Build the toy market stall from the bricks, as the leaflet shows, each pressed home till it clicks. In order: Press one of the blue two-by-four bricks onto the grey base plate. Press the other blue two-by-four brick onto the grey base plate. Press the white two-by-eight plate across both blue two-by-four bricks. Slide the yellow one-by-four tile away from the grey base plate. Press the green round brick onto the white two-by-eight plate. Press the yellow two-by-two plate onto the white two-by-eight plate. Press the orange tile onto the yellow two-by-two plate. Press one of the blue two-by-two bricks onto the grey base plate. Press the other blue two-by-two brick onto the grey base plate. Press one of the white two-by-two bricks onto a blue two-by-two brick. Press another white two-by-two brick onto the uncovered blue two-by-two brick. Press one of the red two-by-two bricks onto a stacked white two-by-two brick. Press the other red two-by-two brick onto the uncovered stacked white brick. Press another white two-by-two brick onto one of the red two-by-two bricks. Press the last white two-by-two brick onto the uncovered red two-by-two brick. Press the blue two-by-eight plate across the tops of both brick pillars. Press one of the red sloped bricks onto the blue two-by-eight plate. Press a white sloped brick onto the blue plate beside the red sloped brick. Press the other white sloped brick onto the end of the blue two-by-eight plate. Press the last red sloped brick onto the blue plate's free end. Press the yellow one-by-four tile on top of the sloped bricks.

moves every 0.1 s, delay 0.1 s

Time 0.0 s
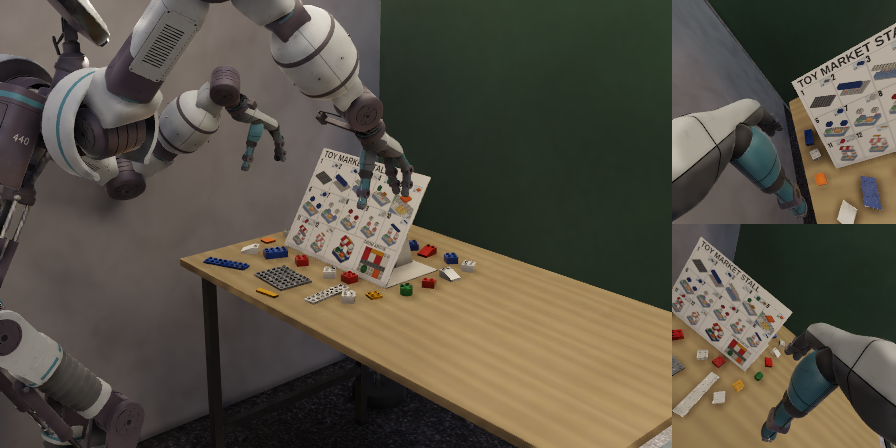C519 R526638703500600500563500577119t521486652i530630654m506630655e449508625 L452647821501600500436500423119t521514652i530370654m506370654e347661833

hold
B500499501
B500497502
B500494504
B500491506
B500487509
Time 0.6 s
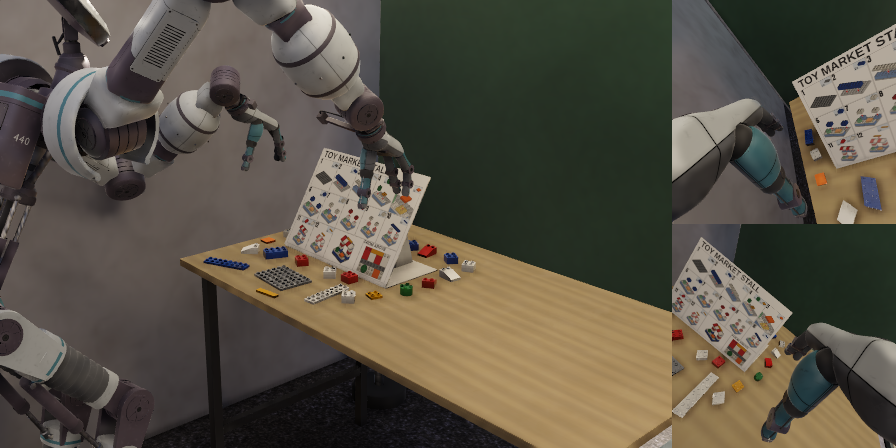C519 R527637703500600500563500578119t521486652i530630654m506630655e450508625 L452647822501600500437500422119t521514652i530370654m506370654e348661833

B500484511
B500482513
B500479514
B501476516
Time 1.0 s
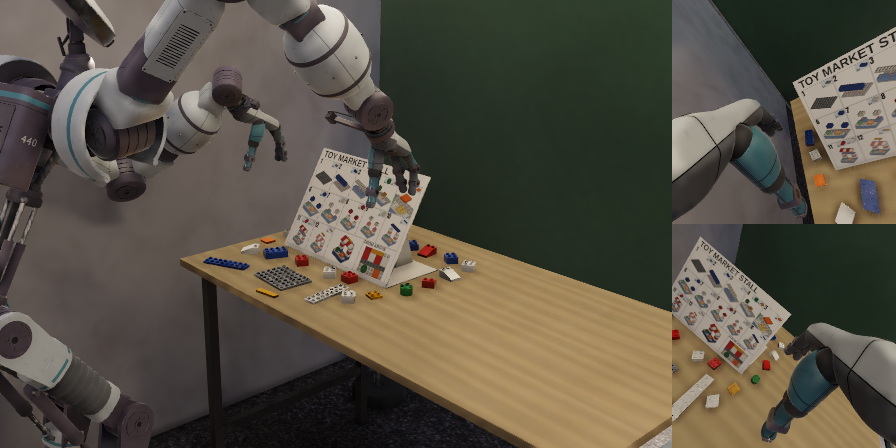C519 R532638705500600500560500580119t521486652i530630654m506630655e457508625 L453647821501600500439500420119t521514652i530370654m506370654e348661829

B501474518
B500472520
B500469521
B501467522
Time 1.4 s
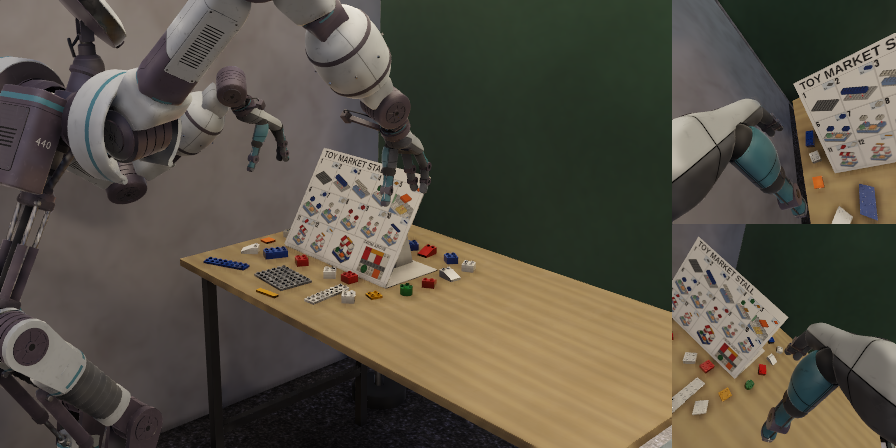C519 R540638709500600500556500583119t521486652i530630654m506630655e469508625 L455647821501600500444500417119t521514652i530370654m506370654e350661823

B501465524
B501464525
B501463526
B501462526
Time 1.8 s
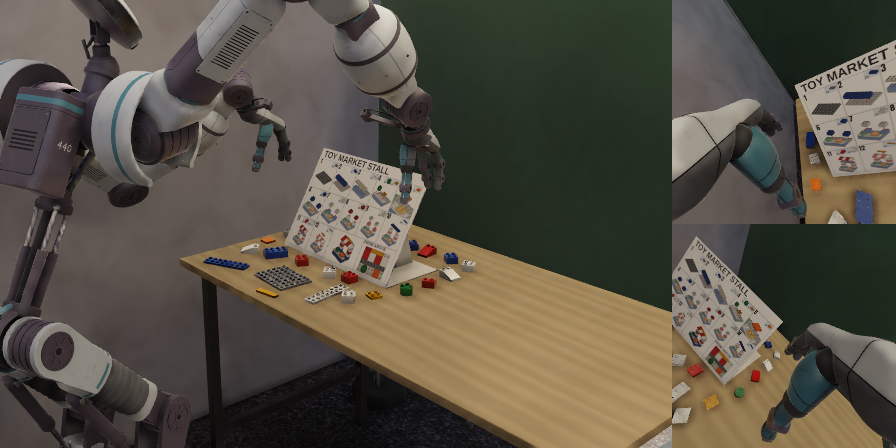C519 R550638715500600500550500586119t521486652i530630654m506630655e485508626 L458647820501600500449500414119t521514652i530370654m506370654e353661816

B501461527
B501460528
B501459528
B501459528
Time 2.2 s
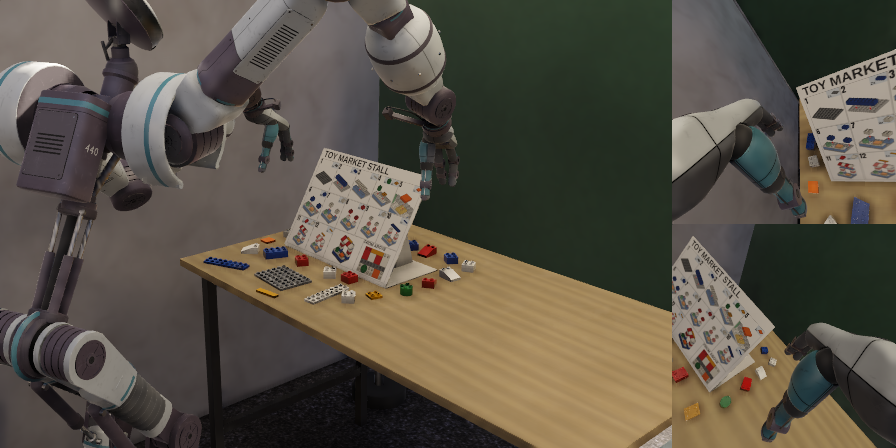C519 R561638722500600500543500590119t521486652i530630654m506630655e504508628 L461647820501600500456500410119t521514652i530370654m506370654e356661807

B501459528
B501460527
B501461527
B501462527
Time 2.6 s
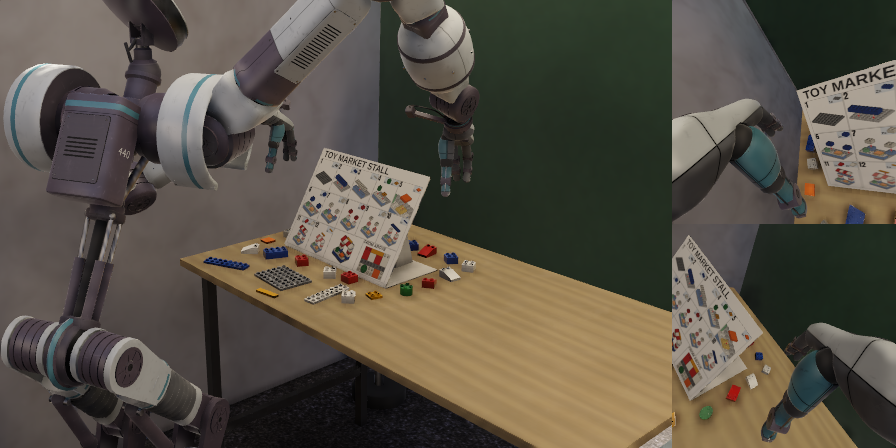C519 R572638731500600500536500593119t521486652i530630654m506630655e523508632 L464647820501600500464500407119t521514652i530370654m506370654e361661798

B500462526
B500463525
B501465524
B501467523
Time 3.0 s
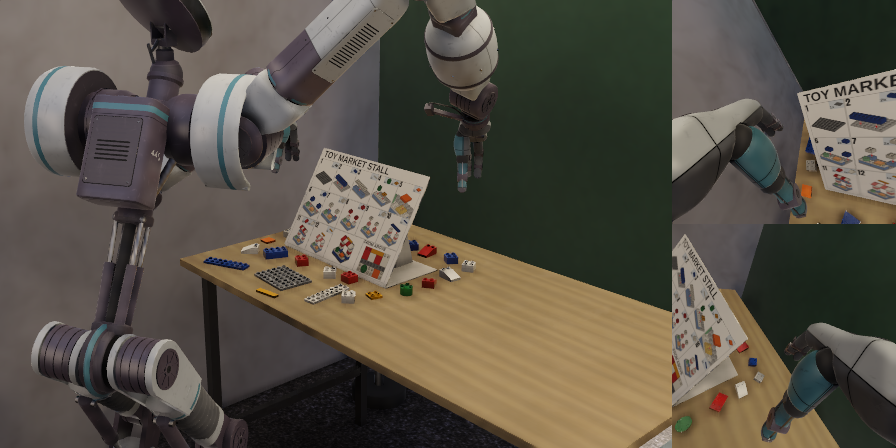C519 R582638739500600500528500596119t521486652i530630654m506630655e540508637 L467647820501600500471500404119t521514652i530370654m506370654e366661790

B501469521
B500471520
B500473519
B500476517
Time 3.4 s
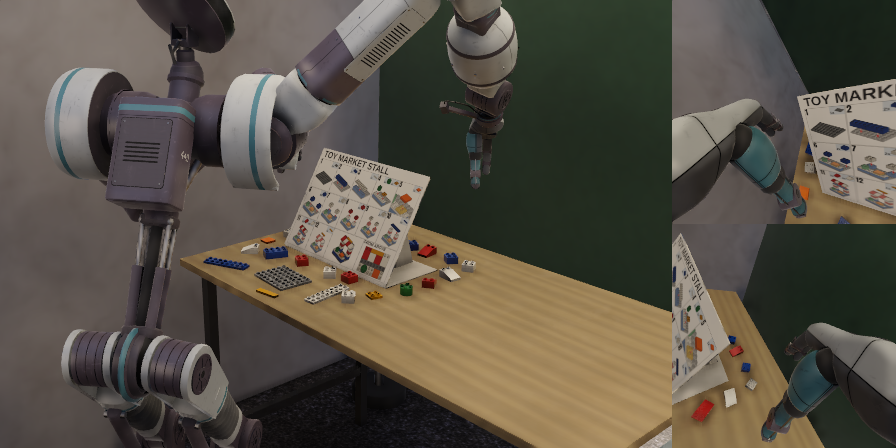C519 R589638747500600500522500598119t521486652i530630654m506630655e554508643 L470647820501600500478500403119t521514652i530370654m506370654e371661784

B501478515
B500481513
B500484511
B500487509
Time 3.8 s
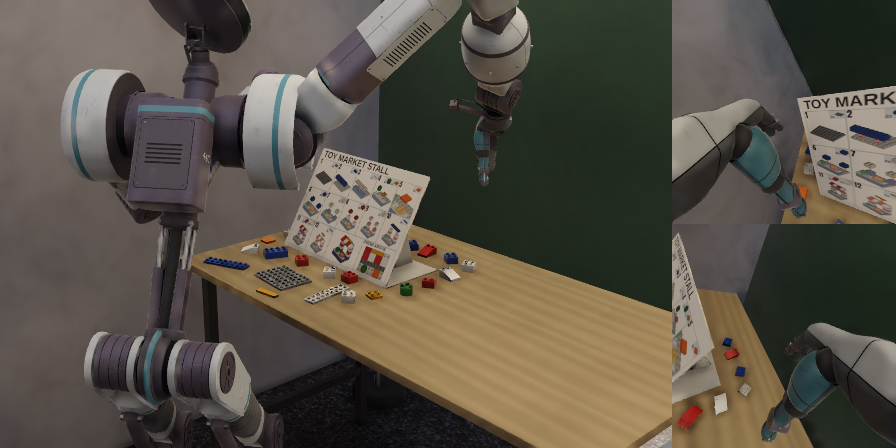C519 R594638753500600500518500598119t521486652i530630654m506630655e564508647 L471647821501600500482500402119t521514652i530370654m506370654e374661780

B500490507
B500493505
hold
hold
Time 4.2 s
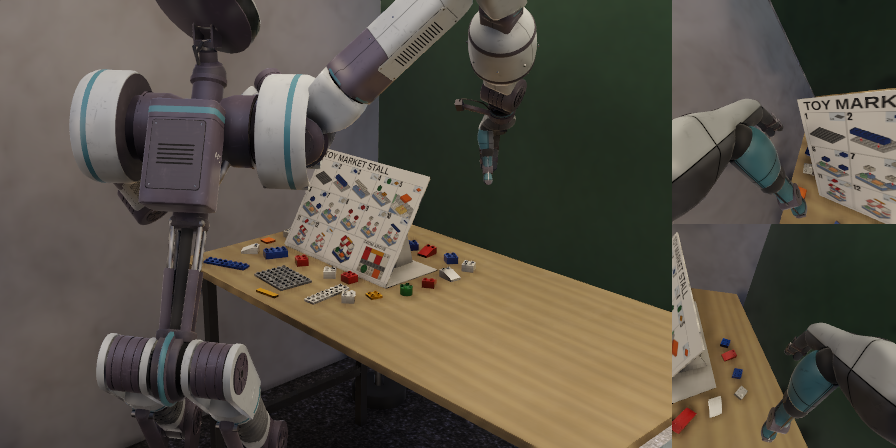C519 R596638756500600500515500599119t521486652i530630654m506630655e568508649 L472647821501600500484500401119t521514652i530370654m506370654e376661778

hold
L499499500
R500494500e496491504 L500493500e508503494
R501485500501500500500e492479508 L501484500501500500500e512497491
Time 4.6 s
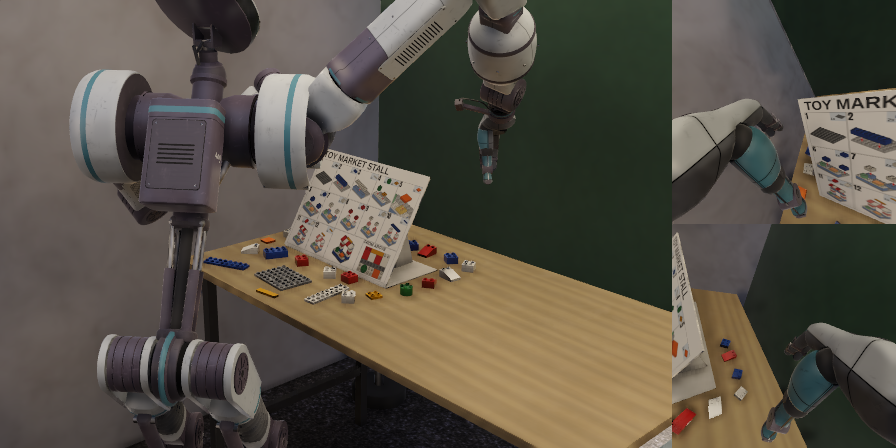C519 R596638756500600500515500599119t521486652i530630654m506630655e569508650 L472647821501600500484500401119t521514652i530370654m506370654e376661778

R501476500e490470509 L501475500e512488491
R499473500e490468509 L499472500e511483491
R499473500e491468510 L499474500e510482490
R500479500e495471511 L500480500e513489484
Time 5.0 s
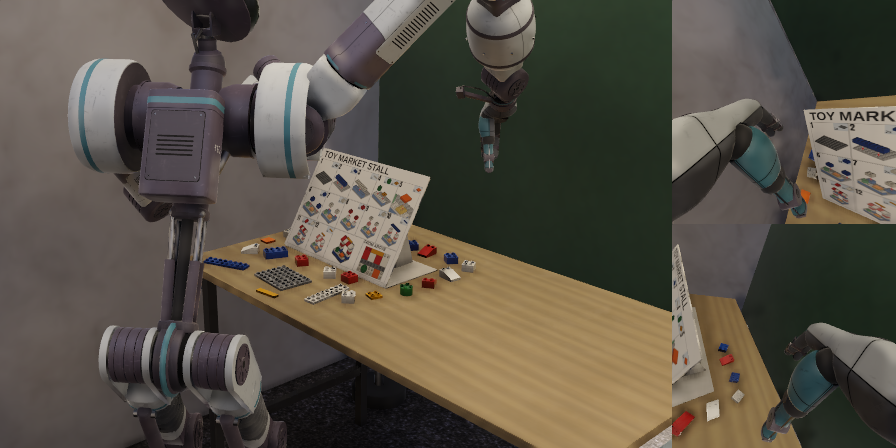C519 R596628756500600501515499599119t521486652i530630654m506630655e565497653 L472637821501600501484501401119t521514652i530370654m506370654e381657775

R501489500499500500500e501477513 L501490500e515496477
R501500500e502487513 L501501499499500500500e510504481
Re500496508 L500505500e504504492
hold
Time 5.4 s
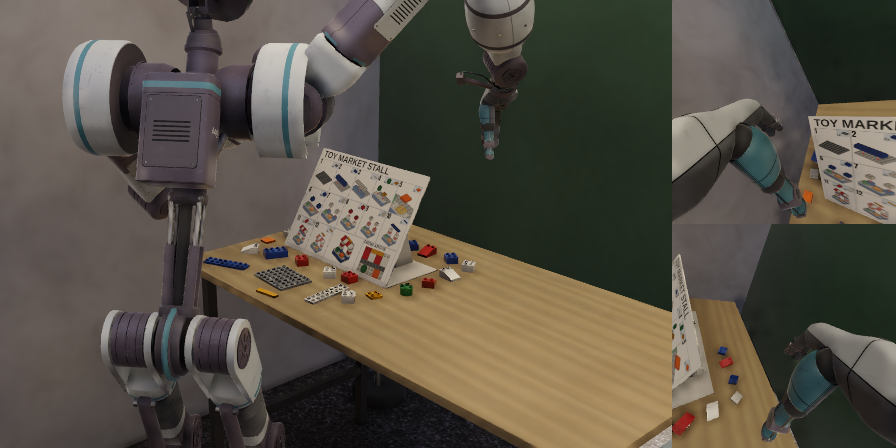C519 R596622756500600500515500599119t521486652i530630654m506630655e564487658 L472631821501600501484501401119t521514652i530370654m506370654e386654767

hold
L500497499
hold
hold
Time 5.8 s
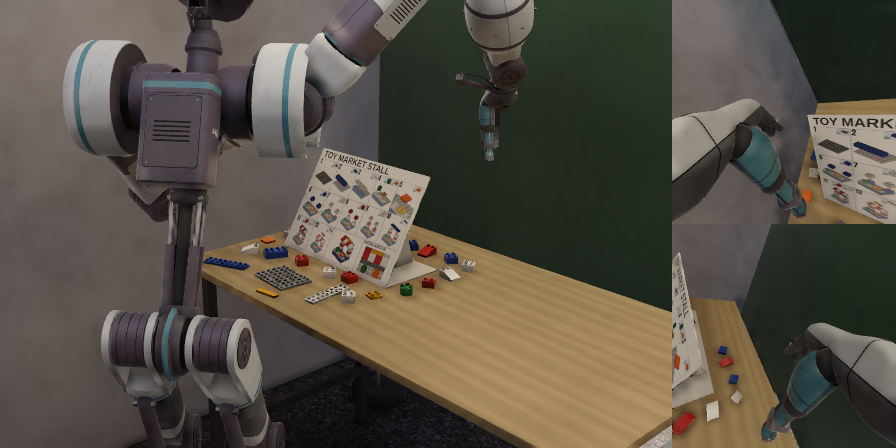C519 R596623756500600500515500599119t521486652i530630654m506630655e564487658 L472632821501600500484500401119t521514652i530370654m506370654e386655767

R503499500501501500500
R505498499501502499500
R508497498502502497500
R511496496503503496500
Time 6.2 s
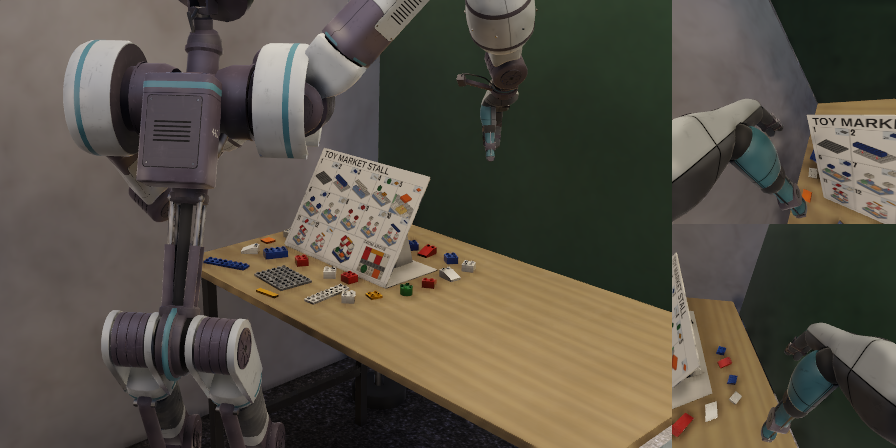C519 R597623756500600501516499599119t521486652i530630654m506630655e564488657 L472632821501600500484500401119t521514652i530370654m506370654e386655767

R514496495504504496500
R517496493504505496500
R519496491503506495500
R521497488503507495500
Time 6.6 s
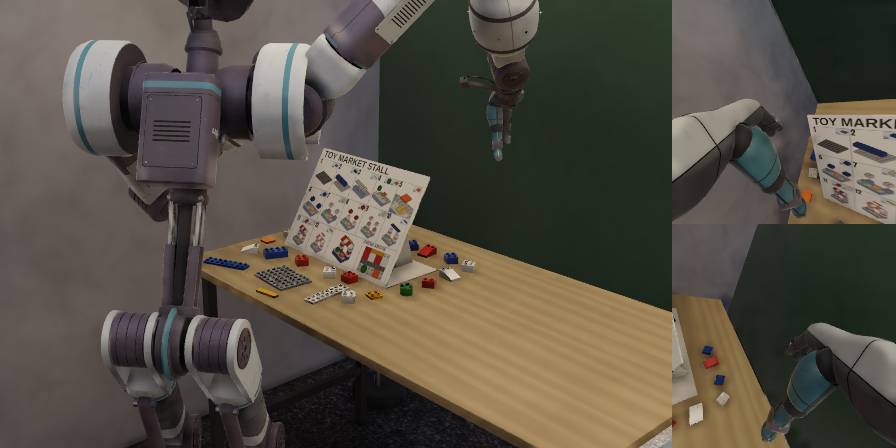C519 R603621754506600506522493597119t521486652i530630654m506630655e566490651 L472632821501600500484500401119t521514652i530370654m506370654e386655767

R521497485502508494500e505508476
R522499482501509494500
R524502476499510494500e507513472
R523506474498509495500e508515471
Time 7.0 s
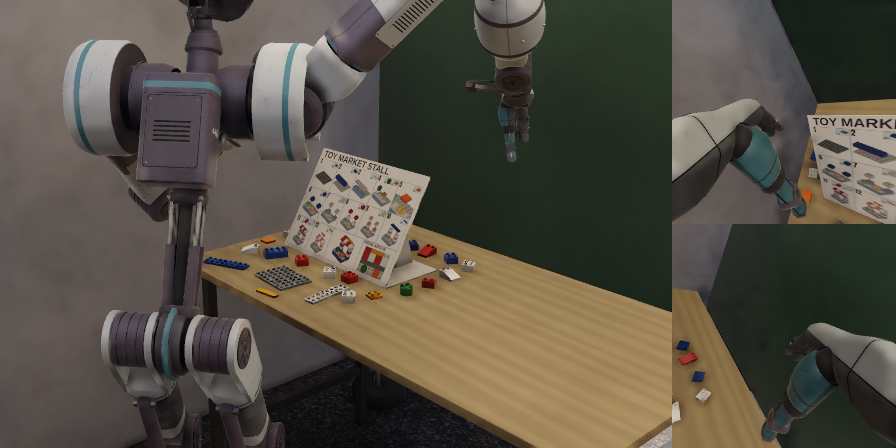C519 R612620749515599508532488594119t521486652i530630654m506630655e567492642 L472632821501600500484500401119t521514652i530370654m506370654e386655767

R520507473497508496500e507516472
R517509472495508497500e507518472
R514511472494507498500e508520472
R512513473493505499500e509522473
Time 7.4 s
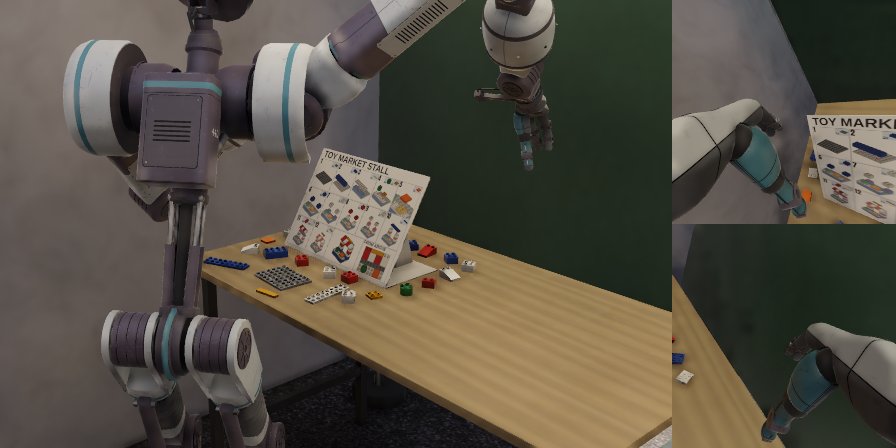C519 R622623737521598501543490590119t521486652i530630654m506630655e570500629 L472632821501600500484500401119t521514652i530370654m506370654e386655767

R510514474492503500500e509524474
R506515477492501502500e510526476
R503515481492498503500e510527478
R500515484493496504500e511529480
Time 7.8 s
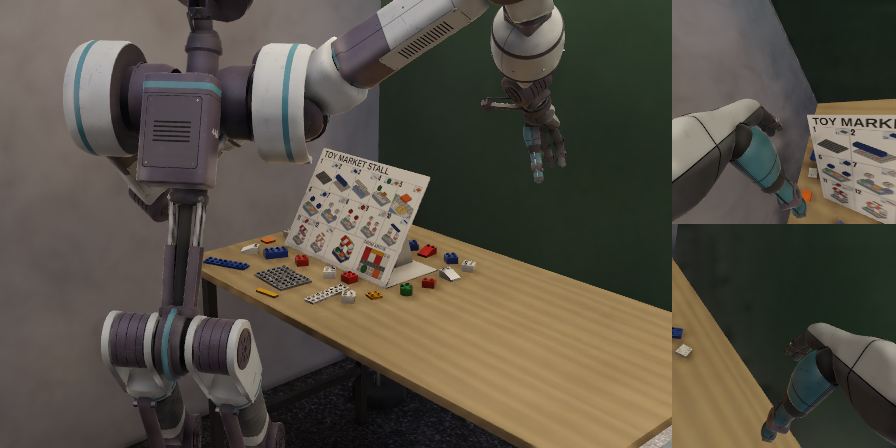C519 R625629726520597490547499588119t521486652i530630654m506630655e574510618 L472632821501600500484500401119t521514652i530370654m506370654e386655767

R497516488493494505500e511531482
R495515491493493505500e511531484
R491516494494491506500e511532487
R488514497495489507500e511531489
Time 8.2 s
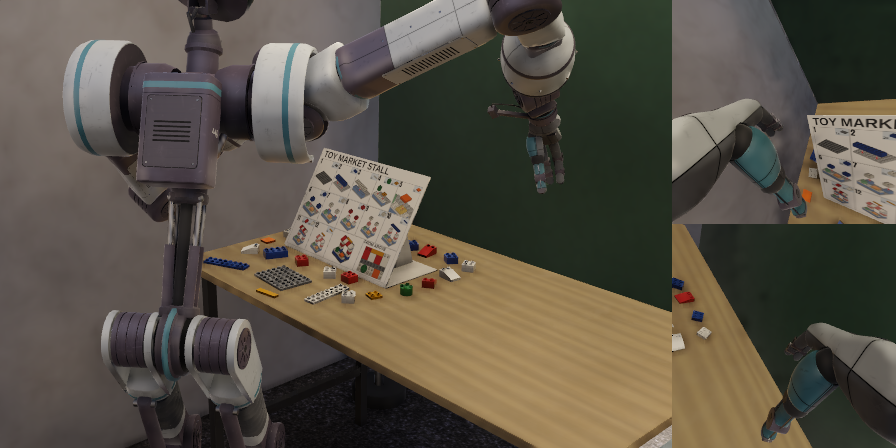C519 R624636720515597482540511591119t521486652i530630654m506630655e579523610 L472632821501600500484500401119t521514652i530370654m506370654e386655767

R485514500496488508500e511532491
R483512503497486509500e511531494
R482510505498485509500e510530496
R481507507499485509500e509528498
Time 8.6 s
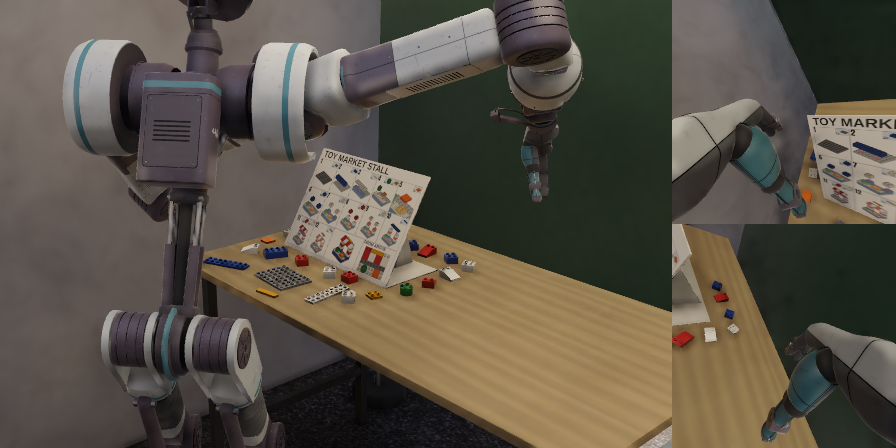C519 R618642719508597478521520596119t521486652i530630654m506630655e583536606 L472632821501600500484500401119t521514652i530370654m506370654e386655767

R480506509500484508500e509528500
R479503510501484508500e509526502
R479501511502484508500e508523502
R481500511503484507500e508523505
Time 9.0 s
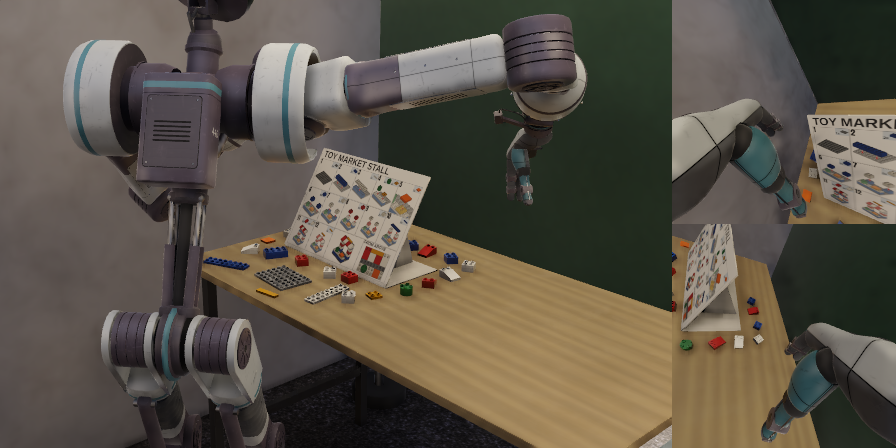C519 R609644723501598479496521598119t521486652i530630654m506630655e587548605 L472632821501600500484500401119t521514652i530370654m506370654e386655767

R481499512503485507500e507520505
R483497511504486506500e506517505
R484496511504487506500e506516505
R486495510505488505500
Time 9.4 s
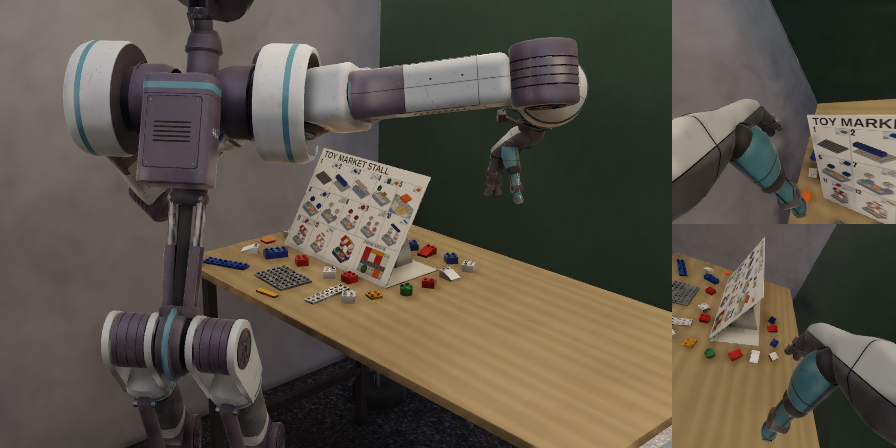C519 R601643728496599484472515595119t521486652i530630654m506630655e590556607 L472632821501600500484500401119t521514652i530370654m506370654e386655767

R487496509505489504500
R489496508504491503500
R491496507503492503500
R492497505502494503500
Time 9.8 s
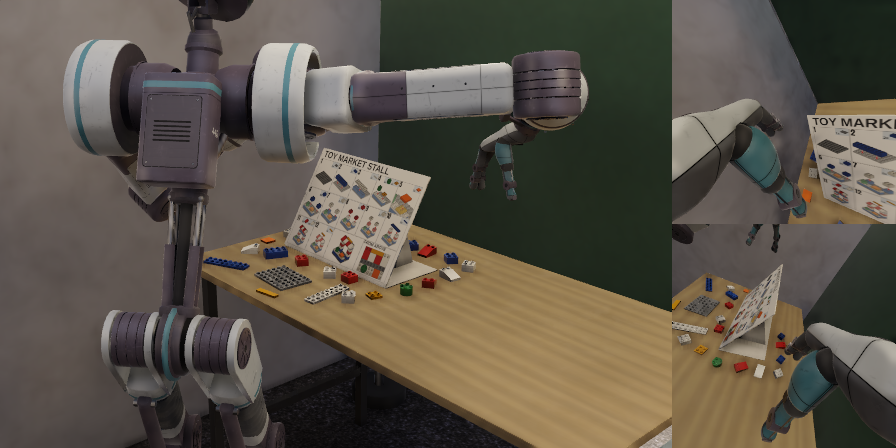C519 R595641732493599490456506590119t521486652i530630654m506630655e592560609 L472632821501600500484500401119t521514652i530370654m506370654e386655767

R495498504502496502500
R497499502501498501500
R499499501
hold
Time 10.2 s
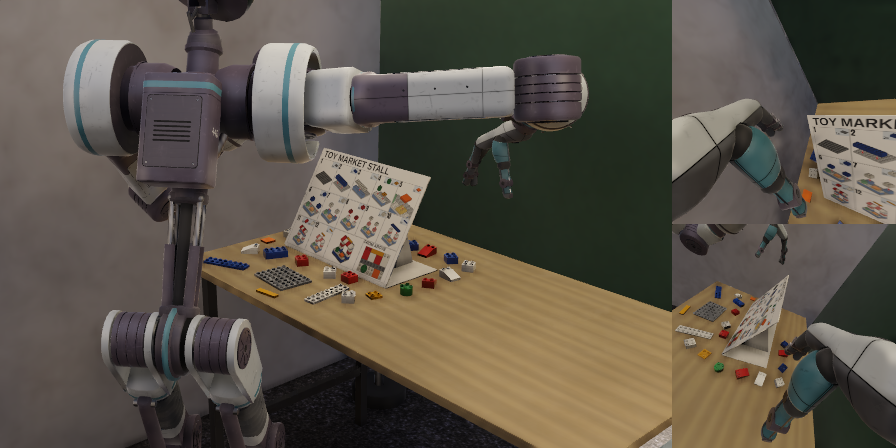C519 R592640734491599492450503586119t521486652i530630654m506630655e593562610 L472632821501600500484500401119t521514652i530370654m506370654e386655767

hold
hold
L497505499t500498501i500502501m500503500e493500500
L493511496500499500500t500494501i500506501m500506500e485502499
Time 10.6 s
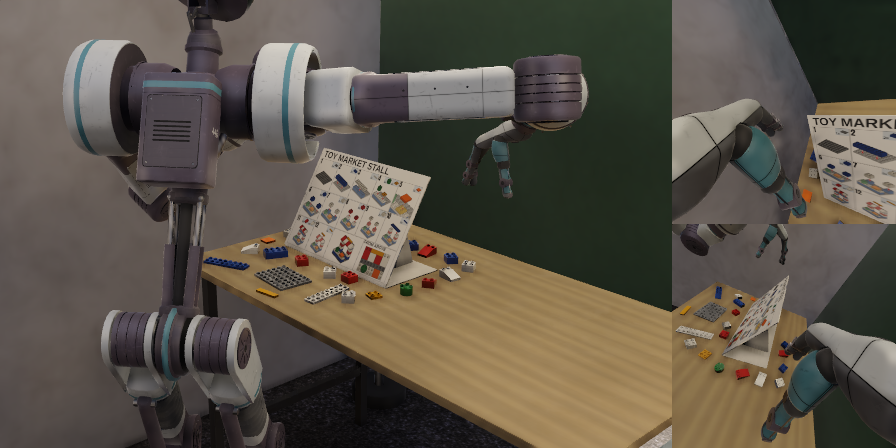C519 R592640734491599492450503586119t521486652i530630654m506630655e593562610 L472632821501600500484500401119t521513652i530370654m506370654e386655767

L487521492500497500500t500491501i500509501m500509500
L482530489500494500500t500490501i500510500m500510500
L477539486500491501500t500490500i500509500m500511500
L476544483500489501500t500490500i500509500m500511500
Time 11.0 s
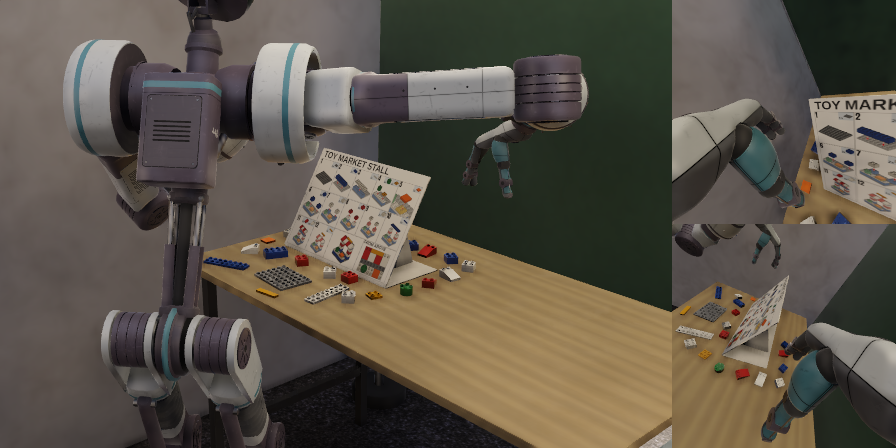C519 R592640734491599492450503586119t521486652i530630654m506630655e593562610 L466643817501600501491501400100t522502654i530382655m506381654e379659763

L478548480499488500500t500490500i500510500m500511500e476527469
L482549478499488500500t500489500i500511500m500511500
L488549475500488501500t500489500i500511500m500511500
L494550472500488501500t500490500i500511500m500511500
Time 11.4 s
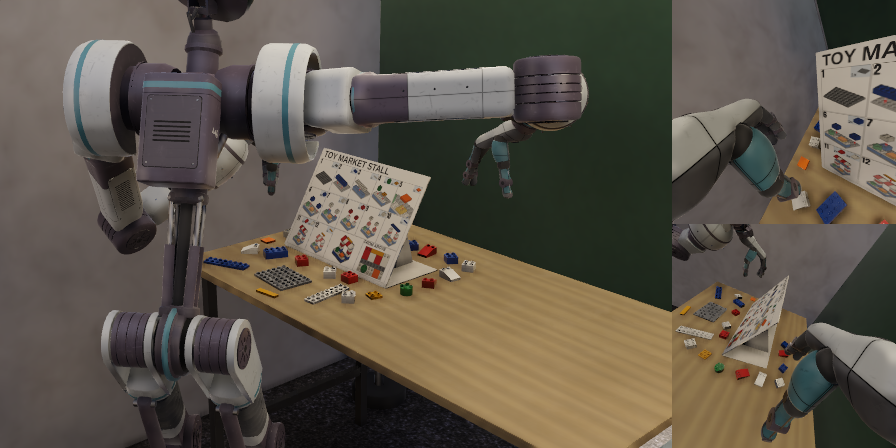C519 R592640734491599492450503587119t521486652i530630654m506630655e593562610 L457663809501600500508500400073t522489653i530395655m506395654e369671750

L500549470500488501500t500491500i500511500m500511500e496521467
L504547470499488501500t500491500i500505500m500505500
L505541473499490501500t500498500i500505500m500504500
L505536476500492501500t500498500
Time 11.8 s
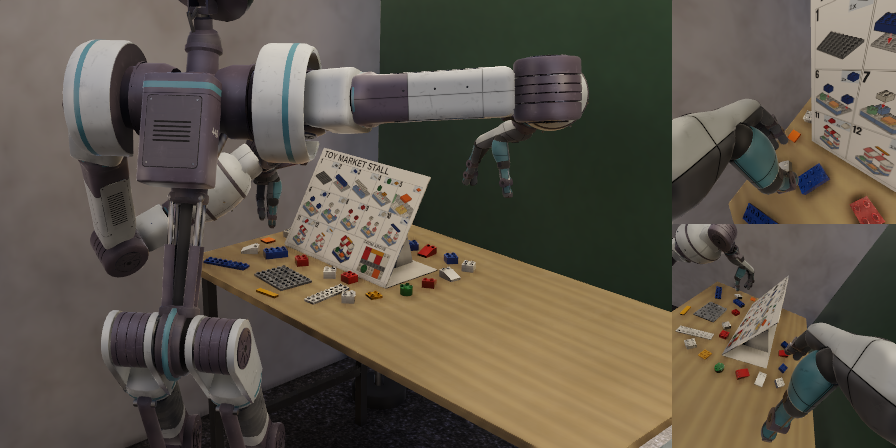C519 R592640734491599492450503587119t521486652i530630654m506630655e593562610 L457683796500600500525500403051t522478653i530406655m506406654e367681736

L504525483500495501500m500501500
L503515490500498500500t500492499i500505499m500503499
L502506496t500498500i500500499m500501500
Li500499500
